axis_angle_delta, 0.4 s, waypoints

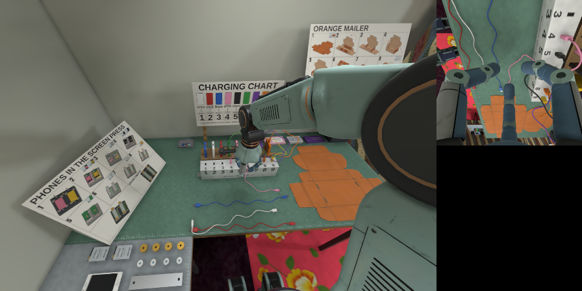R 405 55 195, 1 -1 -100, 84 -54 2, 34, tips 0 -24 146, 24 14 147, -21 12 146. Base. Camera 54 201 695, 70 -8 -71, -12 -99 0

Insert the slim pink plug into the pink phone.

position: -2.0 -7.5 -3.1; rotation: -0.01 -0.01 -1.00 47.8; gripper: 3.2; thumb: 0.0 -0.1 -0.1; index: -0.3 -0.2 0.0; middle: 0.0 0.0 0.0
base: 0.0 0.0 0.0
